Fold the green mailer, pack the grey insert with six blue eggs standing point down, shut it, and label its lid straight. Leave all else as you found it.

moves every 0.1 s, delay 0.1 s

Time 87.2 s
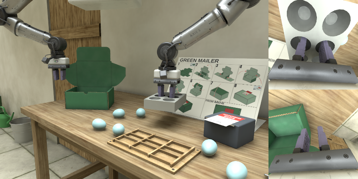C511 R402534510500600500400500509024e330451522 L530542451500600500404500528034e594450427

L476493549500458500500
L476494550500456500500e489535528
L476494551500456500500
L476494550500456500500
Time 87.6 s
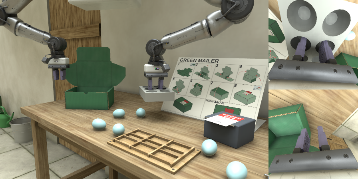C511 R402534510500600500400500509024e330451522 L521539470500600500404500472034e589465440

L477494550500456500500
L477494550500457500500
L476493550500457500500
L475494548500458500500
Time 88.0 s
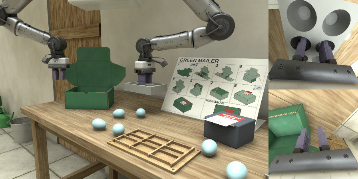C511 R402534510500600500400500509024e330451522 L511537492500600500441500419034e583478462

L472495544500461500500e479517551
L463496534500472501500e469520542
L452498523500483501500e460523534
L444500513501492500500e450525526
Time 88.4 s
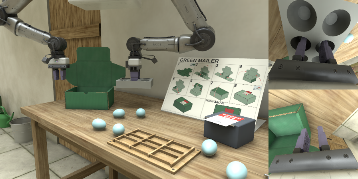C511 R402534511500600500400500509024e330451522 L494535510500600500489500401034e571486482

L439500508e444524520
L437501505500500500500e441521516
L437501504e440516514
L439501505e441511512
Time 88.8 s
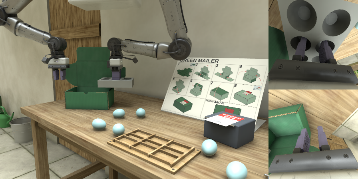C511 R402534510500600500400500509024e330451522 L470535513500600500491500400034e545495490

L441502505
L449505504
L459508504
L474508503
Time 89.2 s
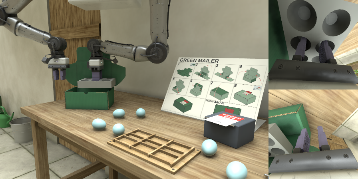C511 R402534511500600500400500509024e330451522 L446537515501600500491500400034e523497494

L486506502
L494503501
hold
hold
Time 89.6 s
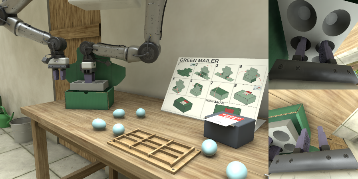C511 R402534510500600500400500509024e330451522 L440539516500600500491500400034e519497495

hold
hold
L500505500
L500510500
L501518501
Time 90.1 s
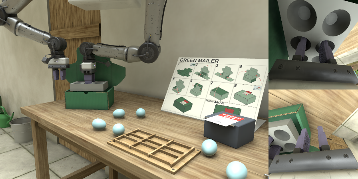C511 R402534510500600500400500509024e330451522 L441542516500600500491500400034e519497494

L501524501
L500528501
L499529500
L500528500
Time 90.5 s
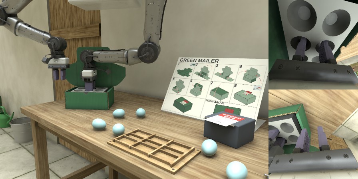C511 R402534510500600500400500509024e330451522 L441553516500600500491500400034e518497494

L500525500
L500519500e496501495
L500513500
L500508500
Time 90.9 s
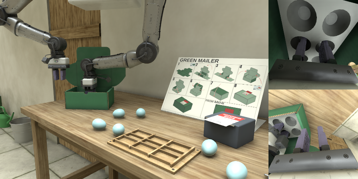C511 R402534510500600500400500509024e330451522 L441562516500600500491500400034e517497492

L500504500500500500512
hold
hold
hold
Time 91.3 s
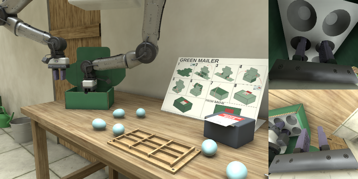C511 R402534511500600500400500509024e330451522 L441563516500600500491500400034e516497492

hold
hold
L500499501
L500492501
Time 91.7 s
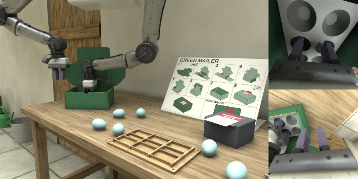C511 R402534510500600500400500509024e330451522 L441563516500600500491500400046e516497492

L500483500
L502471499
L505463499
L515464496
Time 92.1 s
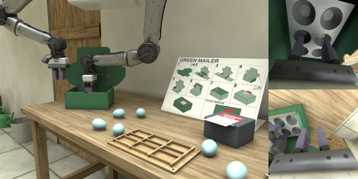C511 R402534511500600500400500509024e330451522 L442550516500600500491500400046e520497493

L528471492
L543480488e543500488
R502500500 L554488488e553498484
R508498499 L561495488
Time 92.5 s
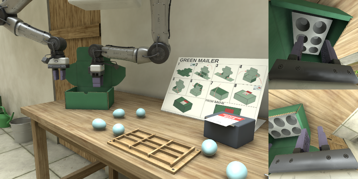C511 R403534510500600500400500509024e330451522 L462542511500600500491500400046e537497489

R516495499 L566498489
R529491497 L567498490
R541487496500500500534 L564498489500501500506
R549487495500500497500 L552499481
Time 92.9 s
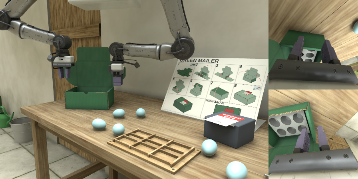C511 R417529509501600500400501509024e337461522 L489541506500600500490500401046e564490482

R553488495499500493500 L535501471500502500500e533485472
R554491494499500488500 L509502456500503500500e512495466
R555494494499500482500 L490503445500504500500e495503464
R556496493498500478500 L480504439500505500500
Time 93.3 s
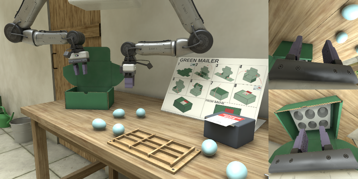C511 R438526507518598498402518509040e350474523 L493541489500600500486500401052e572486469

R558496493498500477500 L477504437500505500500
R559495494498500476500 L478505437500505499500
R557495494498500476500 L478507437500506500500
R554495494498500477500 L477509437500505500500
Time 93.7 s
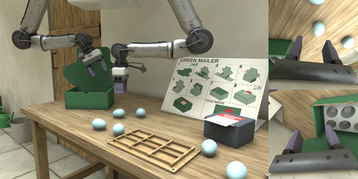C511 R463524504550587495414550508058e360483520 L483544462500600501478501402052e564489452

R551495494498500479500 L478510437499505500500
R538496496499500484500 L478510439499505500500
R524498497499500489500 L480510444500505500500
R511499499500500494500 L484507457500504500500
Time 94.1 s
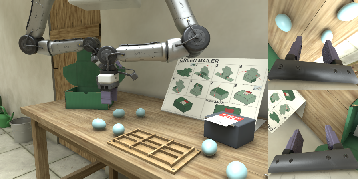C511 R480523502569572493428569506058e367488518 L474548435500600500470500404052e554489438

R503500500 L490504472
L496503488
L498501496500500501500
hold
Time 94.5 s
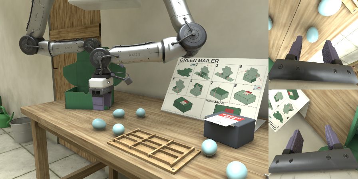C511 R481523502570571494430571507058e368488518 L470550428500600500469500405052e551488434

hold
L499505501500499500500
L497511502500497500500
L496518502500496500500
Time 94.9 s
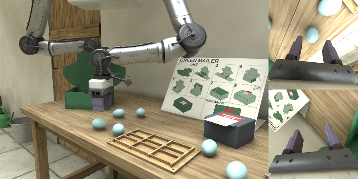C511 R481523502570571494430571507058e368488518 L470552428500600500471500404052e550489435

L495524502500495500500e490505504
L496526501500496500500
L498524500
L500519501500499500500
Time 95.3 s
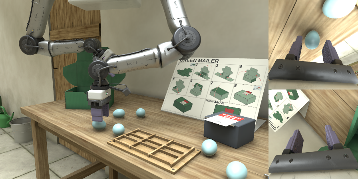C511 R481523502570571494430571507058e368488518 L468562428500600500476500403052e546491437

L500514501
L500509500
L500505500500500500486
hold
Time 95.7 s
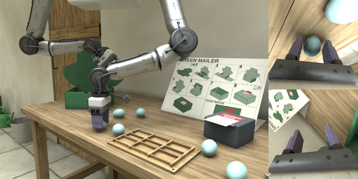C511 R481523502570571494430571507058e368488518 L468567429500600500476500403051e544492438

hold
L500500500
L500499500
L500495500
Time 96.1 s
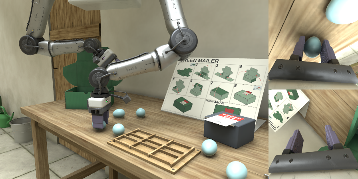C511 R481523502570571494430571507058e368488518 L468567429500600500476500403041e544492438

L500488500500500500496
L500477500
L501469503500500501500
L505467513500499504500
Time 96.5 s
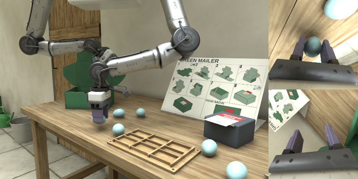C511 R481523501570571494430571507058e368488518 L469556430498600500476500403041e548490437

L509470525501499508500
L514476539502498512500
L517480549502497515500
L519481555502497516500
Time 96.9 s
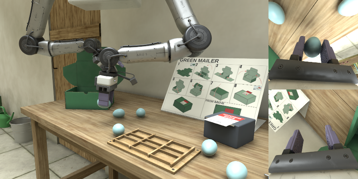C511 R481523501570571494430571507058e368488517 L474547444483598502480498402040e563487445

L520481556502497517500
L519483556502497516500
L520485556503497515500
L520487556503497514500
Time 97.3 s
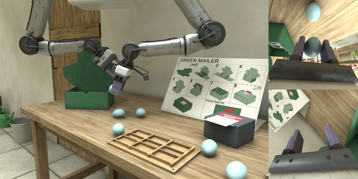C511 R481523502570571494430571507058e368488517 L484538472457590504485498401040e581479461

L521488556503497513500
L520489556503497512500
L517490553502497511500
L508492542502498509500
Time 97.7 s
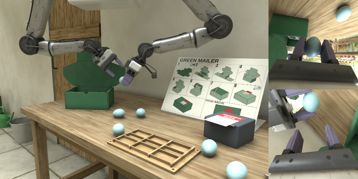C511 R481523502571571494430571507058e368488517 L491534493444582505490499401041e593468477

L500494529502499506500e503493517
L493497515501500503500e497502508
L491499505500500501500e495505504
hold
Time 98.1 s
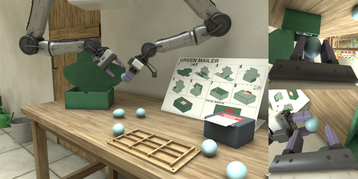C511 R481523502570571494430571507058e368488517 L490532501439579506490500400040e593467483

hold
L500501500
hold
hold
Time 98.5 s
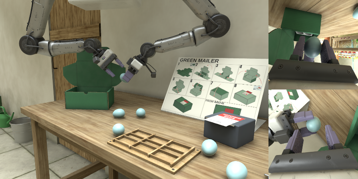C511 R481523502570571494430571507058e368488517 L489533501439579506491500400040e593468483

R503503500
R506506500500500501500
R510510499
R513513498500500501500
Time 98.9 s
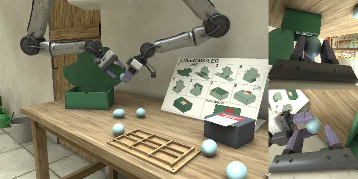C511 R484526501570571494429570507058e370489517 L489533501439579506491500400040e593468483

R513513498
R511511499
R507508500
R504504500
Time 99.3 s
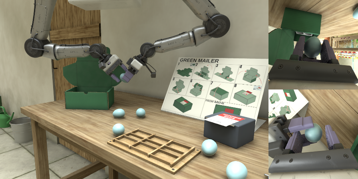C511 R488530501569572494429570507058e375492516 L489533501439579506491500400040e593468483

R502502500
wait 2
R499500500500500500481
hold
R500500500
hold
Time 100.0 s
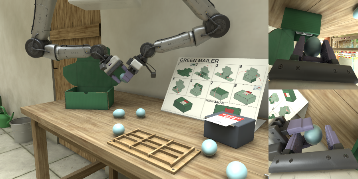C511 R488531501569572494429570507058e376492516 L489533501439579506491500400040e593468483

hold
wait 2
R500499500500500500495
hold
hold
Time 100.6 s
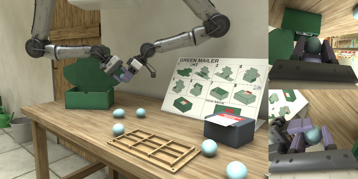C511 R488531501569572494428570507042e376492516 L489532501439579506491500400040e593468483

R500500500 L500500500500500500515
hold
hold
hold
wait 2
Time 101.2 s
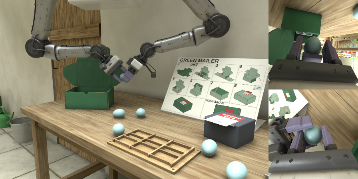C511 R488531501569572494429570507042e376492516 L489532501439579506491500400056e593468483

R499499500 L501499500
R496496500 L506495499
R491493501500500501500 L512490498499501500496
R481492503500500506500 L517485496496505500500
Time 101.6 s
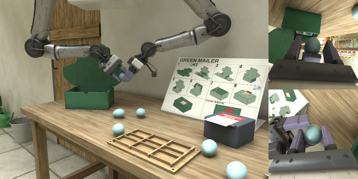C511 R486529501569572494428569507042e374491516 L492530500439579506490500401055e595465482

R469494506501500513500 L518484493492511500500
R458502511502500521500 L509491488484522499500
R451510515503500526500 L498501484477532498500
R448514521504500527500 L490507481473538498500
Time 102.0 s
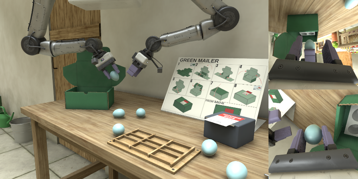C511 R467530507542591497410542509042e368487520 L495527495443582506454474415052e598463472

R449517527504499526500e489488519 L488510480472541497500
R451518531504499524500 L489512481474543494500
R454519531505499522500 L489513481475544492500
R462521525504500518500 L489512480476544492500
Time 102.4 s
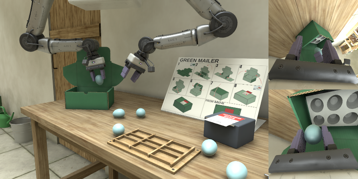C511 R447538519510599503401509509042e362482528 L490532486454589506413457475052e588473457

R474522518502500513500 L490513480478544491500
R486519510502500507500 L490514480480545491500e462517456
R495513503 L489514480482546491500e458513453
R499507499 L489514480484547490500e456509454
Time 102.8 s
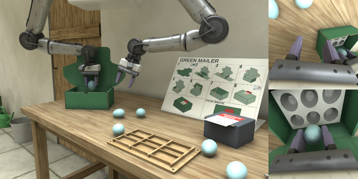C511 R441545523500600505400500510042e362481529 L486537479468595505413469539052e572480438

L490515481486547489500
R500500501 L490516481489548490500
L490516480491548490500
L490516480493547490500
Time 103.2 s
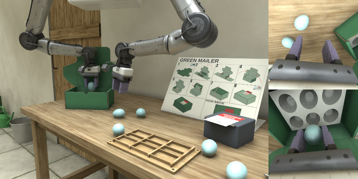C511 R441545523501600505400500510042e362481529 L481545469489599503468494594052e551480419

L490515483495544490500
L493511487496534492500
L495507491498522495500
L498503496499510497500
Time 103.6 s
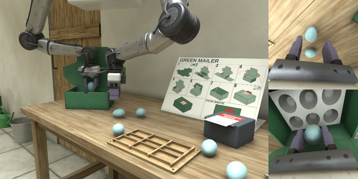C511 R441545523501600506400500510042e362481529 L479549464499600500510500600051e533476409

L500501499500503499500
hold
hold
hold
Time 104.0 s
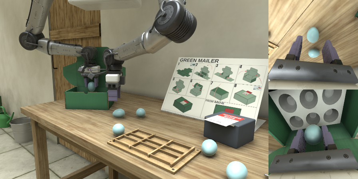C511 R441545523501600505400500510042e362481529 L479550464500600500512500599051e532476408

hold
hold
L499499501
hold
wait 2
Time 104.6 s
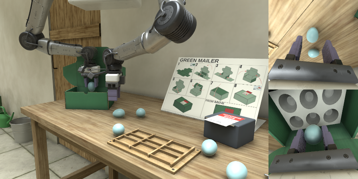C511 R441545523501600506400500510042e362481529 L478549464500600500512500599051e532476408

R500504500 L502505500500499500500
R500509500 L504511500500498500500
R500516500 L506519500500497500500
R500521500 L506524499500496500500
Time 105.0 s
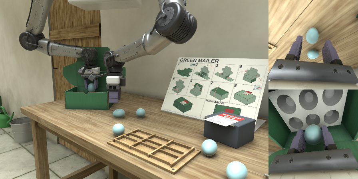C511 R441551523501600505400500510042e363482528 L480555464500600500509500600051e533477410

R499523500 L505526500
R499521500 L503524500
R500517499 L500519500500499500500
R500513499 L499514500
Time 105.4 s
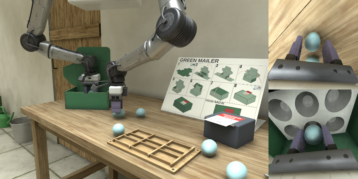C511 R441558523501600505400500510042e365483527 L481564464500600500507500600051e533480414

R500508500 L500509500
R500504500500500500510 L500505500500500500486
R500502500500500500505
hold
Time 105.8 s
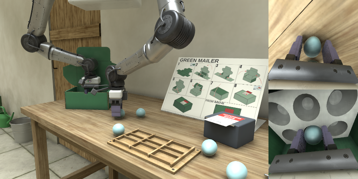C511 R441561523501600506400500510045e365484527 L481567464500600500506500600051e533481415

hold
hold
hold
R500499500 L500499500
R500496500 L500494500500500500496
